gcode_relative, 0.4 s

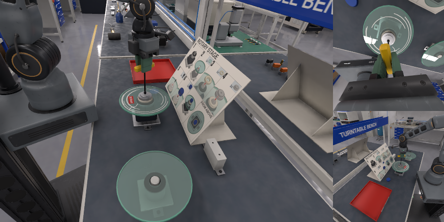R 349 -177 238, 0 0 -100, 10 -100 0, 17. Base. Camera 51 -678 511, 50 60 -63, 80 -60 6

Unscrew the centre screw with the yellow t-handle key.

G91 G1 X1.4 Y-1.3 Z0.1 A0.3 B0.6 C44.4 S0.1
